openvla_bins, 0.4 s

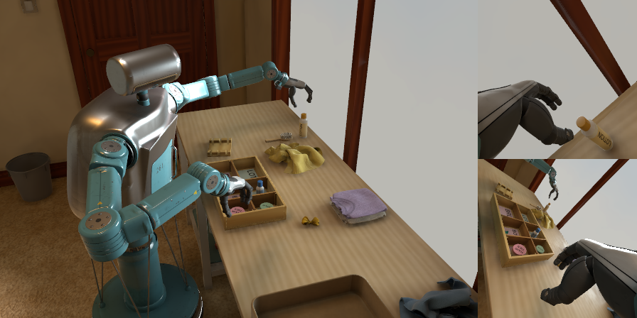R -7 141 1279, 15 79 59, 64 -53 55, 54, tips 15 12 124, 21 81 125, 4 82 125. L 292 -264 1990, 28 81 51, -93 36 -6, 52, tips 15 -14 124, 24 -80 125, 7 -81 125. Base. Camera 915, -3 -87 -48

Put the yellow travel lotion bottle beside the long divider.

128 128 128 128 128 128 146 128 128 128 128 128 128 128 128 128 136 165 137 128 128 128 138 128 128 128 128 128 128 128 128 128 128 128 128
